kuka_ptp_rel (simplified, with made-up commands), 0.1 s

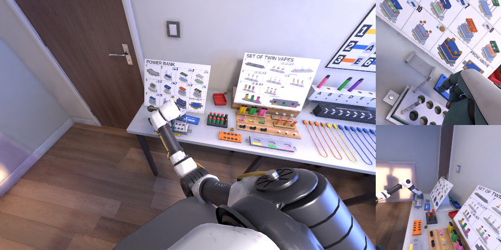R joints 27 -3 85 -29 -82 41, 560 -279 56, 0 -1 -100, 72 -69 1, 53, tips 15 0 125, 15 91 125, 6 44 74, -10 40 65, -22 39 59. Torso joints 347. Base. Head -32 47. Camera 77 -45 646, 55 -36 -75, -53 -85 2

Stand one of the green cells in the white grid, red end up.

PTP_REL {A1 0.74, A2 1.78, A3 2.78, A4 1.80, A5 -2.98, A6 -2.78}
GRIP(39.0)
SET_thumb({thumb_x 0.3, thumb_y 7.9, thumb_z 0.4})
SET_index({index_x -0.5, index_y -7.3, index_z -0.4})
